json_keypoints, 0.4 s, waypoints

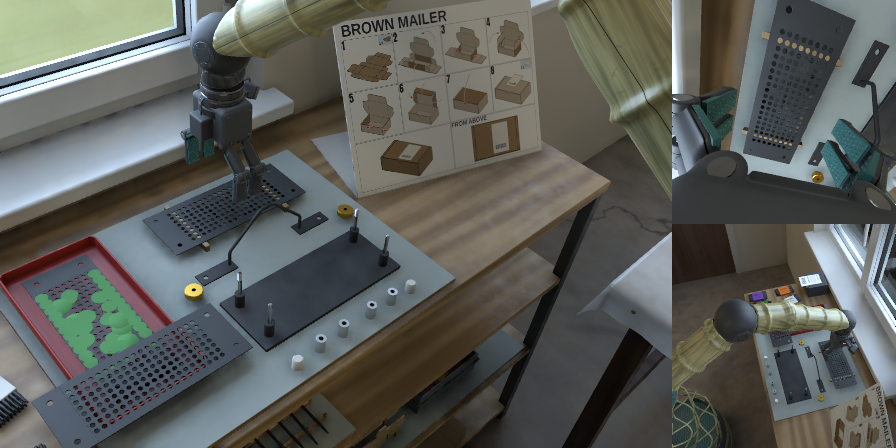R 889 -271 85, 0 1 -100, -98 21 0, 112. Base. Camera 283 406 798, 37 -65 -66, -82 -57 9
{"arm": {"points": [889.4, -272.0, 204.5, 953.8, -284.3, 84.3, 824.6, -257.2, 84.8]}, "base": [0.0, 0.0, 0.000]}

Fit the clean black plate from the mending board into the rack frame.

{"arm": {"points": [886.7, -277.4, 137.0, 950.7, -292.0, 16.9, 822.3, -261.7, 17.2]}}
